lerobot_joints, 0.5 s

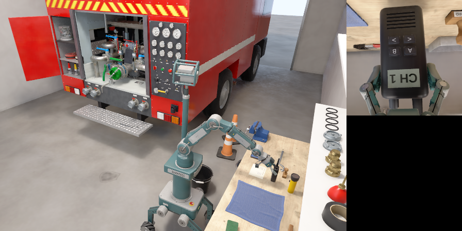R joints 0 31 88 2 10 -2, 726 0 1024, 77 0 -64, 0 100 1, 58. Base. Camera 645 -1514 2158, -39 79 -47, 90 45 1
{"j1.pos": 0.2, "j2.pos": 31.5, "j3.pos": 88.3, "j4.pos": 2.2, "j5.pos": 10.2, "j6.pos": -1.8, "grip.pos": 82, "forward.pos": 0.0, "left.pos": 0.0, "turn_left.pos": 0.0}

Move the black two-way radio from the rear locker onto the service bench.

{"j1.pos": 0.0, "j2.pos": 35.9, "j3.pos": 88.4, "j4.pos": -1.2, "j5.pos": 5.0, "j6.pos": 1.9, "grip.pos": 68, "forward.pos": 0.1, "left.pos": 0.0, "turn_left.pos": 0.0}
